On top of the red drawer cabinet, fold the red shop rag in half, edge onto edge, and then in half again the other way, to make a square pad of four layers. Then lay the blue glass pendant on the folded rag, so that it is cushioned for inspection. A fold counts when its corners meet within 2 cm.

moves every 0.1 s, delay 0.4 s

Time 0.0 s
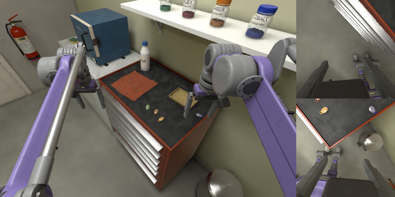C546 R547611330500600500600500501080e543557227 L439623352500600500600500501080e453561249

hold
R500501500 L500501500
Re500494499 Le500494500
R500501500e500488498 L500501500e500487499
R500501500e500483497 L500501500e500481499
Re500481498 Le500479500
Re500480499 Le500478501
Re500481500 Le500478502
R500500500e500484500 L500500500e500481503
R500499501e500488501 Le500486503
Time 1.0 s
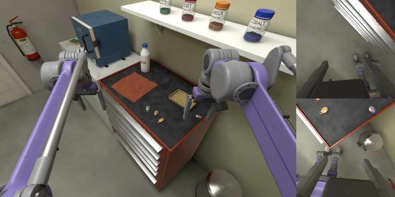C546 R547615330500600500600500501080e543557227 L439628352500600500600500501080e453560249

Re500493501 L500500500
hold
hold
hold
hold
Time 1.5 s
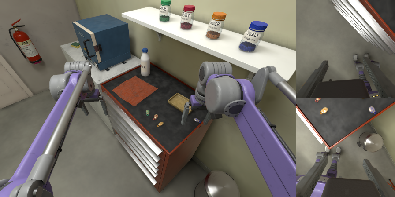C546 R547624331500600500600500501080e543556227 L439636353500600500600500501080e453559250

hold
R497504511501499500497 L504503506500498500497
R493509522503497501492 L508507511500495500493
R489514537505495502500 L511510516500494500500
R486518547507494502495 L513511520501493500495
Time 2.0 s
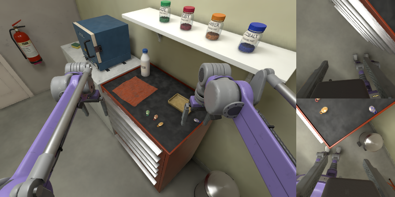C546 R547625331500600500600500501080e543557227 L439638353500600500600500501080e453559251

R484520553507494502500 L516513523501491500500
R484521555508493502494 L518515526500490500494
R483521555508493502500 L520517528500489500500
R483521555508493502495 L520517528501489500494
R484521555508493502500 L520517528501489500500
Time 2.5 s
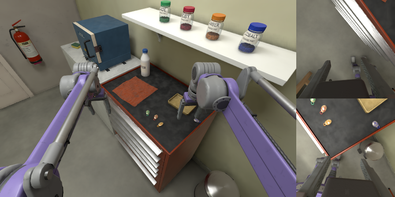C546 R543631345498600506600502508067e543557237 L443641359500600500600500510068e453561257

R484522555508493503494 L520517529501489500494
R483522555508493503500 L520518529501488500500
R483521555508493502494 L520518529501488500494
R483521554508493502500 L520517529501489500500
R484521554508493502495 L520517529501489501494
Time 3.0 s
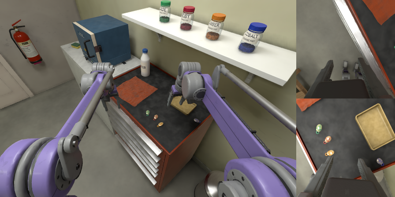C546 R534642375493598519598503521056e543561261 L453650373499600501595500530056e455567271

R484521555508493502500 L520517529501489501500
R484521555508493503494 L520517528501489500494
R483521555508493503500 L519517527501489500500
R483521554508493502495 L518516526501490500496
R484520552508493502500 L516514523501491500500
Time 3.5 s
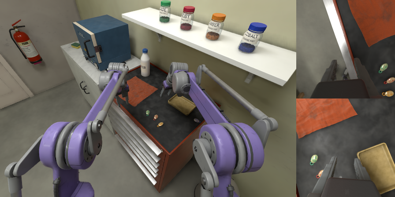C546 R525654404485594531594503534039e541574284 L464660389498600502587501550038e459577286

R485519549508494502500 L513512519501492500500
R488514539506496502500 L511509515501494500500
R492509526504497501500 L509507512500495500500
R496504513503498501500 L505503507
R499501504502499501497 L502501502500499500497
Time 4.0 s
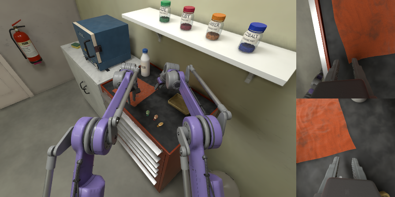C546 R516666434477588541588502547028e538597305 L474669403497600503576501566028e463591299

R500499500501500500497 L500499499501500500497
hold
hold
hold
hold
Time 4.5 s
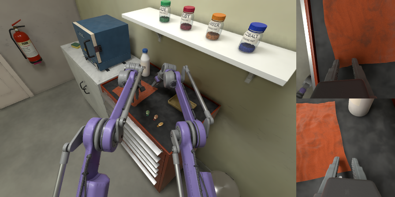C546 R512671446472585546586500552026e537616314 L478672408497600502570501571028e465599304

R500501500 L500502500
R500508498 L500509498
R500515496499499500500 L501516495499499499500
R500515495499498500500 L502518493499498499500
R501512495 L501516494500498500500
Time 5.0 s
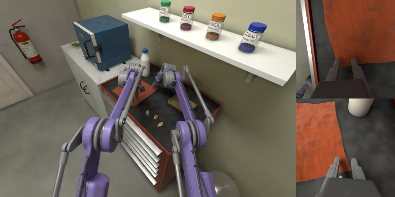C546 R512671446473585546586500551025e537615313 L478672408497600503570500571025e465598304

R501508495500499500500 L501513496
R501504497 L500510498
R501503500 L500509500
L500506501
R499502502 L500505501
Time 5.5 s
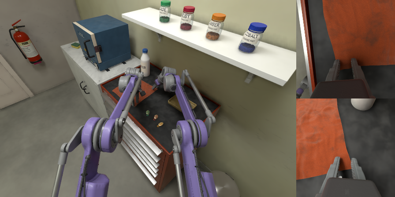C546 R512677444472585545585500553025e538613313 L479679406497600503569500572025e465597303

R499501502 L500504501
hold
hold
hold
R500502502
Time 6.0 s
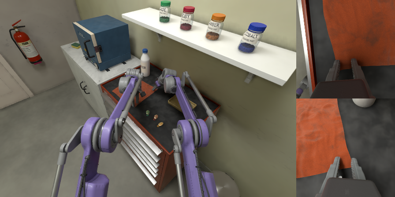C546 R513678444472585545585500553025e538612313 L479679406497600503569500573025e465597303

L500503501
R499503502
hold
hold
R500503501
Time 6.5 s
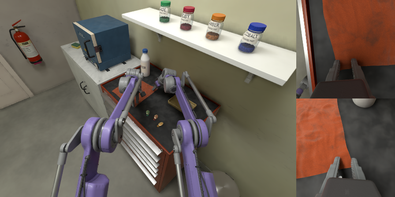C546 R513678444472585545585500553025e538613313 L479679406497600503569500573025e465597303

hold
hold
R499503501500500500491 L500504501500500500491
R499503500 L501504502
R498503499499500500490 L502503503500500500490
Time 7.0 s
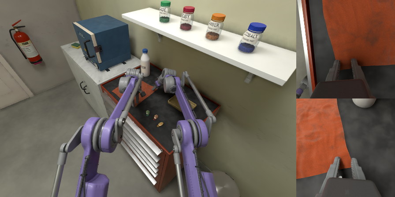C546 R512678444472585545585500553025e538613313 L479679406497600503569500573025e465597303

R497503499499500500490 L503503504500500500490
R498503500500500500492 L502504504500500500492
R498504500 L502504504
R498504499500500499495 L501504503
R498504499 L502504504500500500495
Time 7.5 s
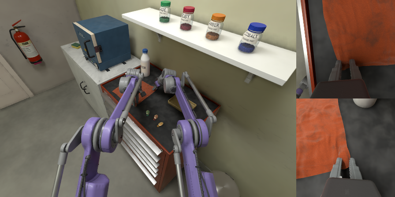C546 R512678444471585545585500553016e538612313 L479679406497600503569500573015e466597304

R498504500
hold
hold
hold
R502492496498503497500 L500492499501502499500
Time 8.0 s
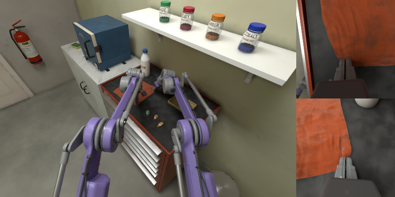C546 R511678443472585545585500553002e537610312 L480679407498600503569500573001e466599305

R505480490498506494500 L499479496503505497500
R508466483498508491500 L498464492504508496500
R509461479498509490500 L498460489504509496500
R506474486498506493500 L499474493503506498500
R503492496 L500492498
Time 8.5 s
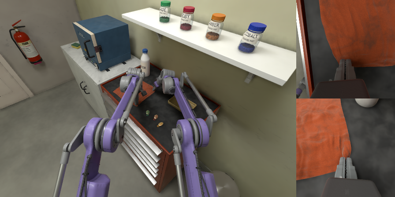C546 R511677441474586545585499552002e537608310 L480678407498600503570499572001e466598303

hold
L501501501
hold
R500497497500501500500 L500496498
R504481489500505498500 L500480494501504499500
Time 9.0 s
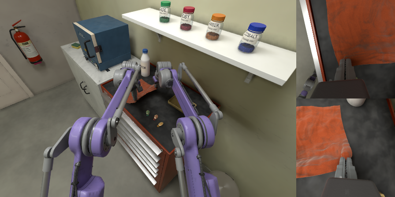C546 R514663435490589544590490543002e535597305 L480664404504600509577492564001e464587296

R508464480499509495500 L500463489502508499500
R510456473499511496500 L499455485502511499500
R510458471499512498500 L499456486501512500500
R511460472499512500500 L500459488499512501500
R511461472499512501500 L502461489498512502500
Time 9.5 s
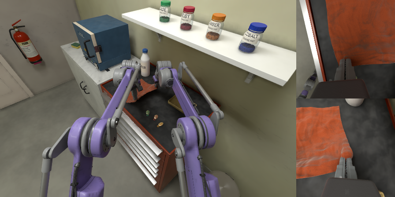C546 R515660432492589544591489540002e534594302 L480660402504599509578491562001e463585294

R510461471499512502500 L502461488498512502500
R509462470499512503500 L501462488498512503500
R509465472499512505500 L500465489498511504500
R507473480498510506500 L500473493499509505500
R500492502496506507500 L496493510501505505500
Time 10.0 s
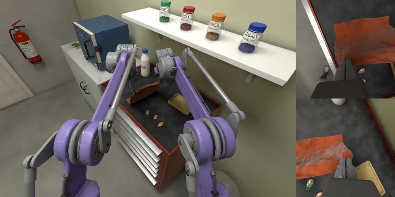C546 R520637418504590543597487520002e535578288 L480637396506599508590491544001e462579288

R493511525495502506500 L491512527504502504500
R488524539498500503500 L487524539507500502500
R486528542502500499500 L486528541510500501500
R487529539507500498500 L487529538511500501500
R488531536510500498500 L488531535511500501500
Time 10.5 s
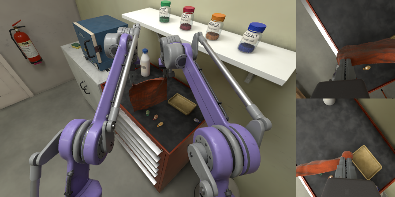C546 R523622408502592539600497502002e537572282 L480622394499600506596499527001e464581291

R489536532509499498500 L490536532509500501500
R491540528506500498500 L491540528505499500500
R494542520502500499500 L493542520
R497542510498500501500 L496542510498500500500
R501538497492500504500 L501538496491501501500
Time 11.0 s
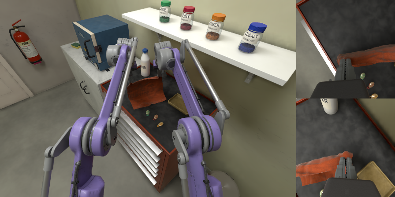C546 R517637428502590544600497502002e533589299 L473637413497597523596497527001e463588297

R505533487489500505500 L505532486486500501500
R506526482491500503500 L507526482486500499500
R506519481495500501500 L506519482489500498500
R504510487 L503510488494500498500
R501503495 L501503495
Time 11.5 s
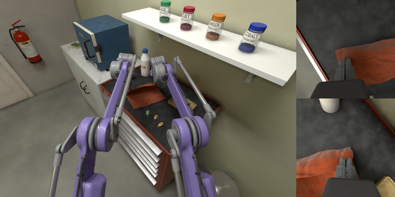C546 R514657436502589546600496502002e532600306 L470657422497597524596497527001e462598304

hold
R500500501499500500500
L500500500
hold
R501500499 L501500498
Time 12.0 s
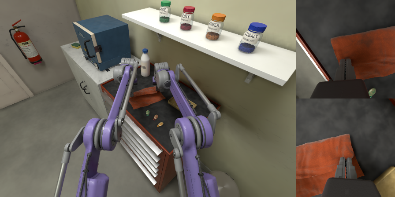C546 R517667429499593536600501502002e533597304 L473667415498600506596500527001e463604308

R505502494500497499500 L507502489499497500500
R510504488500493499500 L514505479499494500500
R512508484500492500500 L517509473499492500500
R512513484500493500500 L515513473499492500500
R509518487500494500500 L512518479498494500500
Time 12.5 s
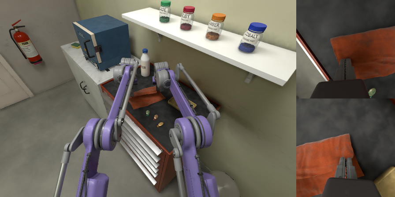C546 R517667429499594535600501502002e533597304 L473667414498600506596500527001e463603307

R507520491499496500500 L508521485499496500500
R504518495 L505519491
R502514497500499500510 L502514495500500500510
R503508499500500500508 L499508498499500500509
R504503501500500499519 L496503498499500500520
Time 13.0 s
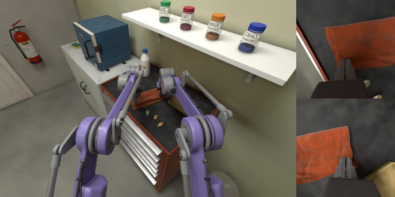C546 R522673422495593536599500515002e537590300 L480673402498600504592500539001e465591299

R505503504 L495503499
R505503504499500500521 L494503499500500500521
R506503504 L494503499
R505503504 L495503499
R504503504
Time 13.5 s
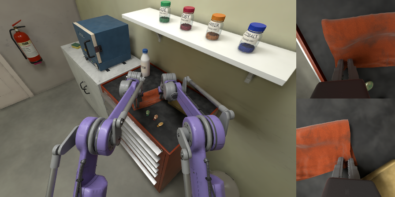C546 R524678421494593535599500517011e537590300 L481679399498600503591500541011e466590299

R502502503 L497501501
R501494502 L498491501
R501485502 L497479501500500500504
R500479504499497499500 L493469495
R499480505497493499500 L485465487500501500507
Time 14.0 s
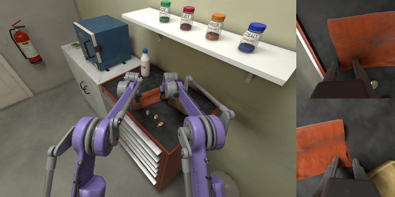C546 R526678421494594535599500517032e538591301 L479679398499600504591500541032e464588298

R499485509495490498500 L472467475
R499490512494488498500 L460471465500502500503
R499493513495486498500 L454476459500502500500
R499494512496486498500 L453479457500503500503
R499497507497492499500 L452481457499504501500
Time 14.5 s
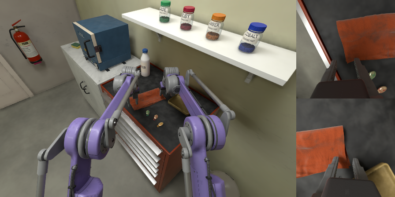C546 R527672422494594533598499520032e539591301 L476669396499600504591500541039e463583292

L451482458499505501504
L451483457500506500500
R500500500501500500500 L452484456500507500503
L452487456500508501500
L451489457500509501503
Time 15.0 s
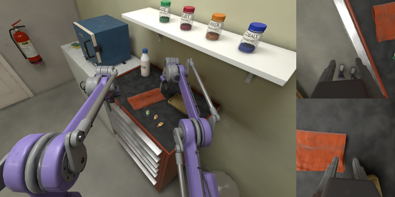C546 R526667428491597521591499542032e539609311 L451654374499600504593500536045e454567271

L452492459500509501500
L456494461499508500500
L466497469499507500500
L477499479500505501500
L488500490
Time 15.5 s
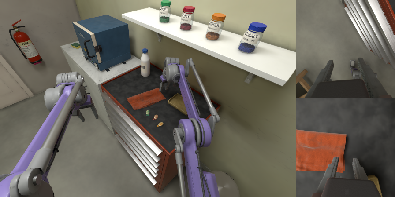C546 R526667429491597522591499542032e539609311 L425646351499600505598500522055e452559251

hold
hold
hold
R498512497499500501500
R496523495498499502500
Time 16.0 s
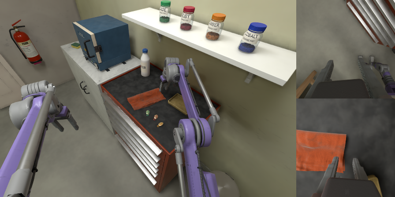C546 R526667429491597522591499542032e539609311 L409644337499600505599500512055e453558243

R495525494497499502500 L500500500
R495521494497500502500
R497515496
R499510499
R500505500
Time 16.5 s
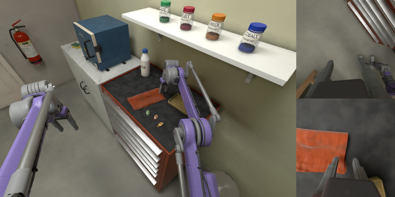C546 R525672427489597521590501543032e539608311 L409644337499600505599500512055e453558243

hold
hold
R500502500500500500494
R498502499
R497501498500499500488
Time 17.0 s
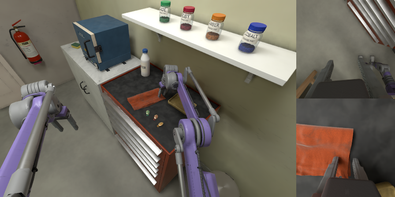C546 R524679426488598518590504543032e539609311 L409644337499600505599500512055e453558243

R496501498
R495501498499500499468
R495501498
R495501499500500500500
R496502500
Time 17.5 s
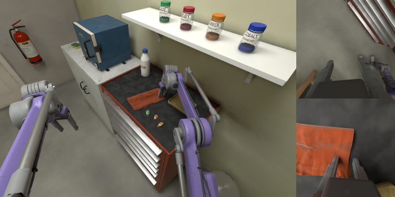C546 R523679425487598518590504543032e538608311 L409644337499600505599500512055e453558243

R498503500
hold
hold
hold
R494491498502500497500
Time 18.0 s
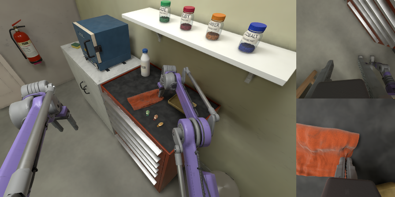C546 R521679424487598517590504543003e537607310 L409644337499600505599500512055e453558243

R488481496503500494500
R481473493505501490500
R479471491506501489500
R487480494504500492500
R496493498
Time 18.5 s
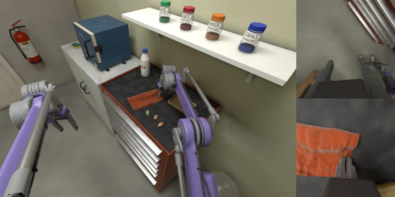C546 R521678424488598518590503543003e537605309 L409644337499600505599500512055e453558243

hold
hold
hold
hold
R493490496503500495500
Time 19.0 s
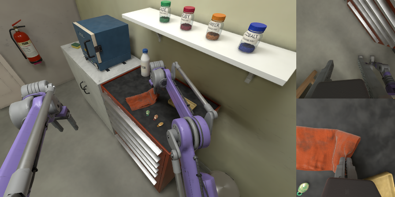C546 R513667421502597525590487542003e531596304 L409644337499600505599500512055e454558243

R484481492506500490500
R476480488508500485500
R473484487508500483500
R472489487508500482500
R472494488508500482500
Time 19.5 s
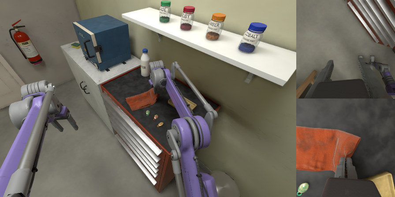C546 R512665420505596526589484542003e530595302 L409644336499600505599500512055e453558242

R472501488509500482500
R472508488509500482500
R473514488508500482500
R473519489508501483500
R477521490507501486500
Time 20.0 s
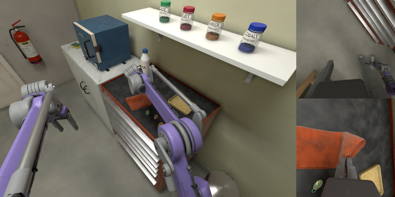C546 R498658414532586540580453538003e519589294 L409644337499600505599500512055e453558243

R482520492505500489500
R491513495502500494500
hold
hold
R500500500500500500500
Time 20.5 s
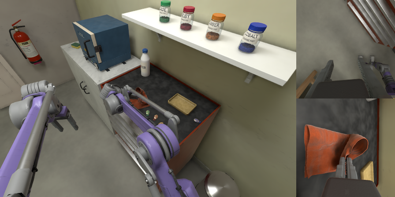C546 R484665408556565551561425528003e505596294 L409644337499600505599500512055e453558243

hold
hold
hold
R500500500
R495503498500500499500
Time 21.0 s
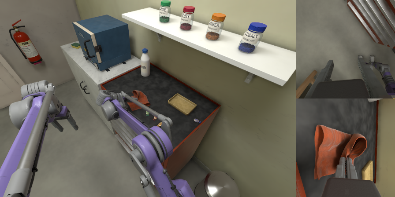C546 R481669407560561553556422526003e502600294 L409644337499600505599500512055e453558243

R490507495500500498500
R487509493501500497500
R486509493
R487509493501500498500
R489508495501500498510
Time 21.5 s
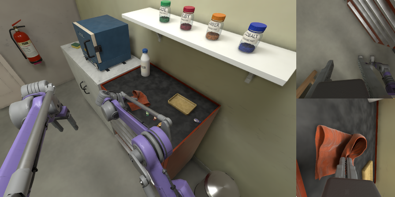C546 R480669406560560553556421526003e502600294 L409644337499600505599500512055e453558243

R494502498
R500497500500500499514
R503496501
R501497500
R493494494
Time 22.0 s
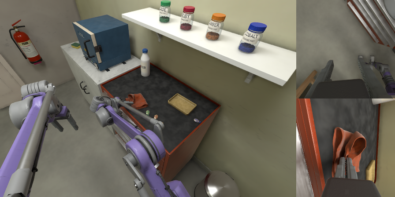C546 R474674403562557554553419525003e497605294 L409644337499600505599500512055e453558243

R486491489499500501497
R489487489498500504500
R496484493497500507494
R503485498493500515500
R509489501489500523500
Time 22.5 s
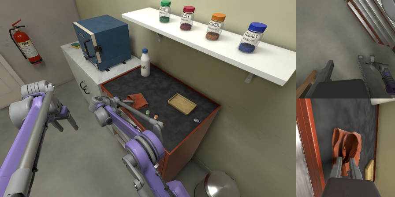C546 R473672402563556554552418525017e497604293 L409644337499600505599500512055e453558243

R514493503487500526500
R515496503487500527496
R518498503488500527500
R522500504488500526495
R524502504489500522500
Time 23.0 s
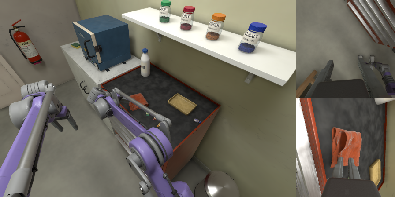C546 R472665399549574547568434533011e503594290 L409644337499600505599500512055e453558243

R522503504492500517500
R512502502496500510500
hold
hold
R496506498493500500500
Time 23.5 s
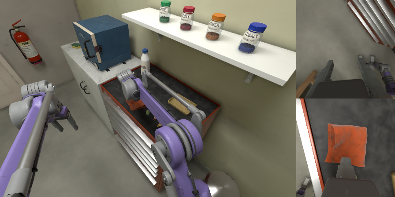C546 R482664401508596527589481542000e519585291 L409644337499600505599500512055e453558243

R492513495486500502500
R489519495483500502500
R489522495484500502500
R493521496490500502500
R497519497495500501500
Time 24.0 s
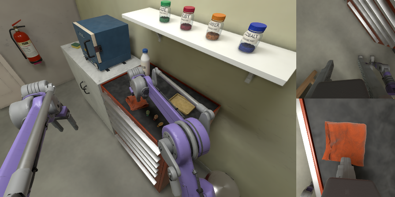C546 R485665401499597523590491543000e522586293 L409644337499600505599500512055e453558243

R499516498
R500512500
R500507500 L500500500
R499503500500500500510
R498503500
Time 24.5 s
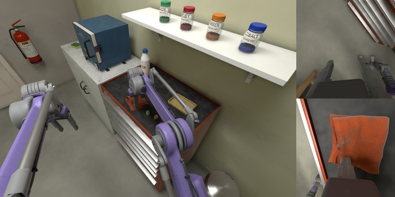C546 R480676399496600498590505543000e519600303 L409644337499600505599500512055e453558243

R496503499500500500521
R495503498
R494503498500500500512
R493503498
R494503498500500500506
